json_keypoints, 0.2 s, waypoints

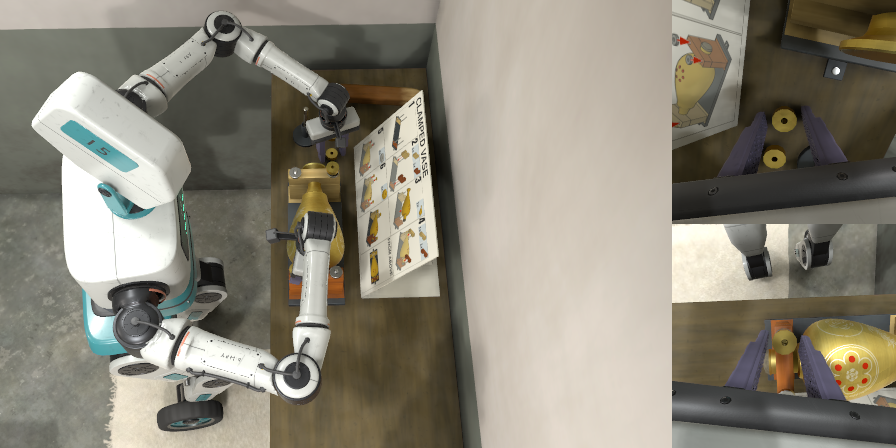R 366 -80 159, -18 7 -98, 33 95 0, 42. L 513 288 16, 0 0 -100, -98 -19 0, 48. Base. Camera 317 -699 1769, 9 41 -91, 98 -18 2
{"right": {"points": [387.8, -88.2, 276.4, 355.5, -109.6, 158.6, 375.8, -51.0, 158.7]}, "left": {"points": [513.6, 288.0, 135.9, 480.1, 281.8, 15.9, 546.5, 294.8, 15.8]}, "base": [0.0, 0.0, 0.000]}

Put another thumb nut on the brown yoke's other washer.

{"right": {"points": [387.5, -88.2, 276.5, 355.4, -109.5, 158.7, 375.7, -51.0, 158.9]}, "left": {"points": [512.9, 287.7, 134.9, 498.9, 285.2, 14.9, 526.0, 290.5, 14.8]}, "base": [0.0, 0.1, 0.000]}
